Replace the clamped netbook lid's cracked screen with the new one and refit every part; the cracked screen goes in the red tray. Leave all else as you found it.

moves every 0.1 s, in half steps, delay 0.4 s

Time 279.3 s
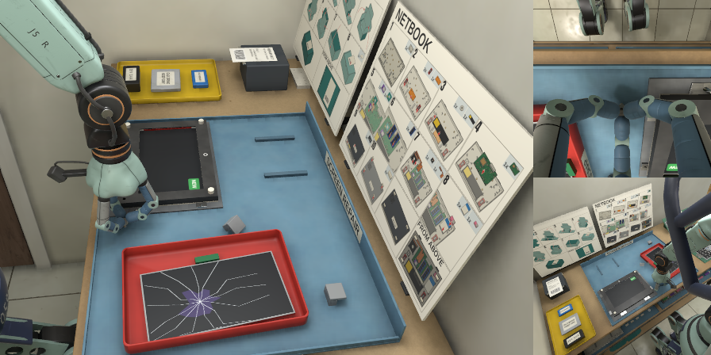C540 R449659405500600500535501594006t500488632i509505632m490505632e402527387

R493526532
R498524510
hold
hold
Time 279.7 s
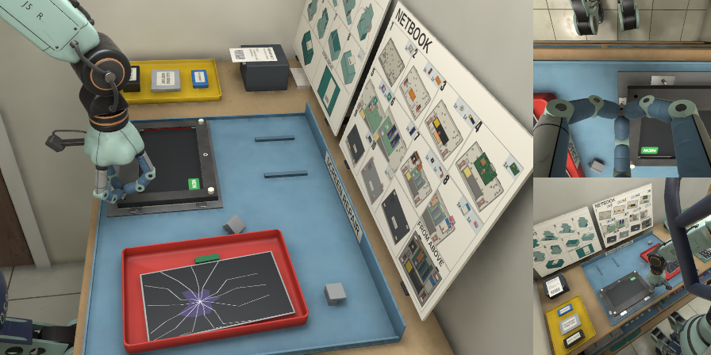C540 R447652414500600499534501594006t500488632i509505632m490505632e396526385

hold
R499502503
R495504504
R497504504
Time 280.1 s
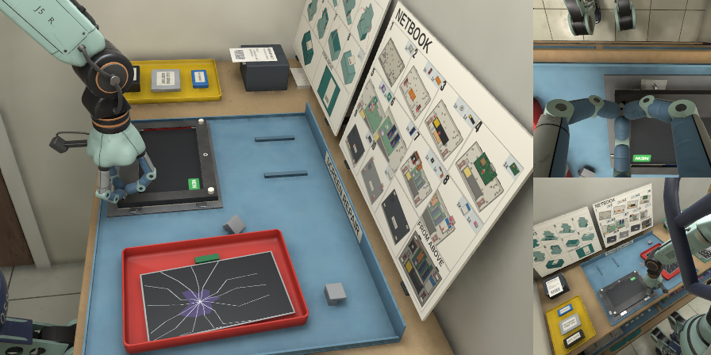C540 R446656418500600499534501594006t500488632i509505632m490505632e400527388

R501504502
R503504501
R502504499
hold
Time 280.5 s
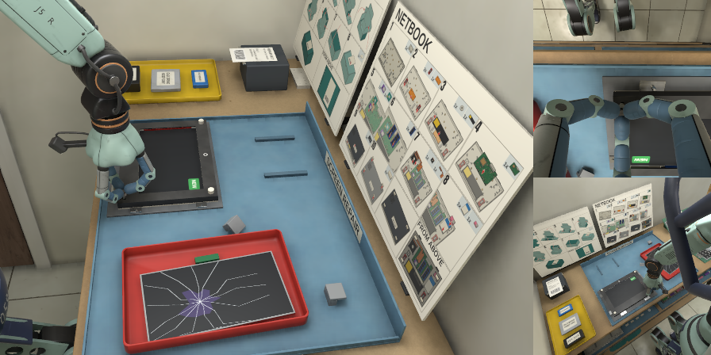C540 R445657419500600499534501594006t500488632i509505632m490505632e400527388

R500504500
hold
R500504500
R500504500
